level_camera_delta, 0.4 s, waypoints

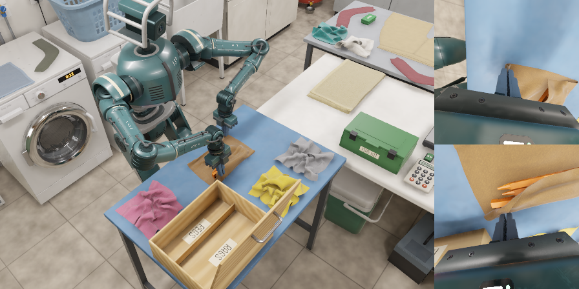R -27 1235 1039, 11 99 -9, 68 -1 73, 3. L -6 1259 1303, -1 100 0, 74 0 -67, 2. Base. Camera 2084, -3 72 70, 100 4 0

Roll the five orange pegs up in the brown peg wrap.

R486499513500500501503 L500500500500500500498 B500500500
